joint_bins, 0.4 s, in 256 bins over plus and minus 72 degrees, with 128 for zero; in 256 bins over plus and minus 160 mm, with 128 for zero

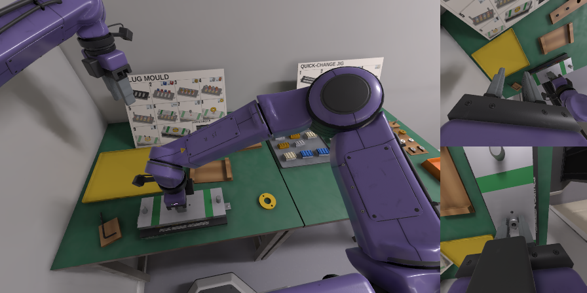R joints 120 3 63 103 97 72 -23, 374 64 76, 0 0 -100, -100 2 0, 23. L joints 125 21 66 55 -13 -126 -146, 599 180 321, 0 0 -100, -65 -76 0, 38. Torso joints 682. Base. Camera 128 -13 596, 66 -11 -74, -17 -99 0

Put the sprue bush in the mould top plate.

128 128 128 128 128 128 128 198 128 128 128 128 128 128 128 102 128 128 128 128
